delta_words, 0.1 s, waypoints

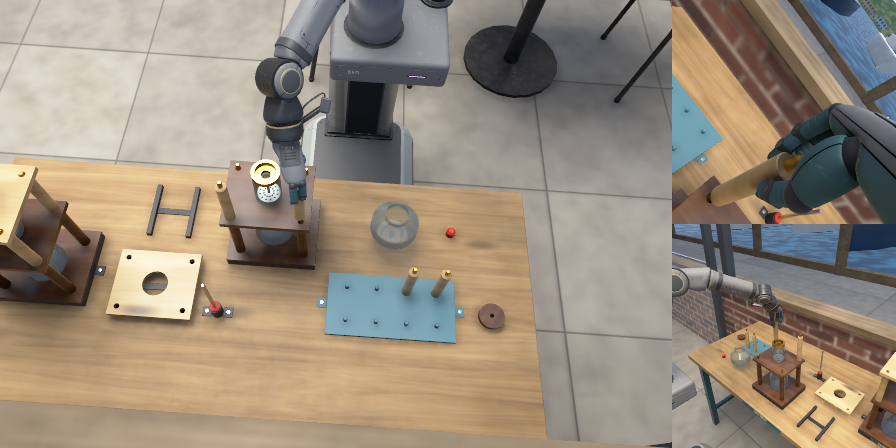R -48 875 504, 1 100 0, 12 -1 -99, 16, tips 13 22 104, 18 51 106, 4 50 105. Base. Camera 1206, 2 90 45, 100 -3 0

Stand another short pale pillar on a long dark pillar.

R down 11 tipaway 0 close 15t502512497i499490497m500497498 B499500500
